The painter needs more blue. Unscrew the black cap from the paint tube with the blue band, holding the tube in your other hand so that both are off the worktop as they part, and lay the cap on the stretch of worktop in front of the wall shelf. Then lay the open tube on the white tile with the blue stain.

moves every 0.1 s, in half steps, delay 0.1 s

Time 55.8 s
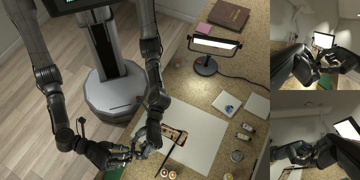C562 R472723300581556516549450428018t518538648i528573649m507574649r488548579l475547571e380713385 L478727298431547445457535583005t521461628i522431629m508447575r488449566l474450560e497727433

R500494504553540511500
R500494504555540510500
R499496503558542511500
R499496503560544512500
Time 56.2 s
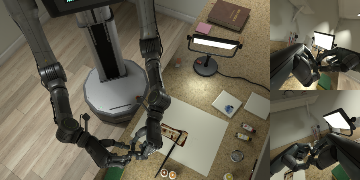C562 R473722300581556516531481407018t518538648i528573649m507573649r488548579l475547571e383717390 L478727298431547445457535583005t521461628i522431629m508447575r488449566l474450560e497727433

R498496501565546512500
R501494502570548514500
R501494502575552516500
R501494502583556517500
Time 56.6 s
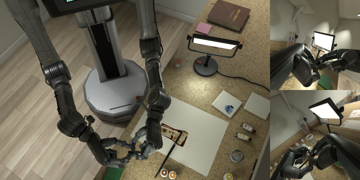C562 R473722300582555515507517402018t518538648i528573649m507573649r488548579l475547571e388715391 L478727298431547445457535583005t521461628i522431630m508447575r488449566l474450560e497727433

R501494502587560518500
R501494502590562519500
R501494502591562520500
R500494500591560520500
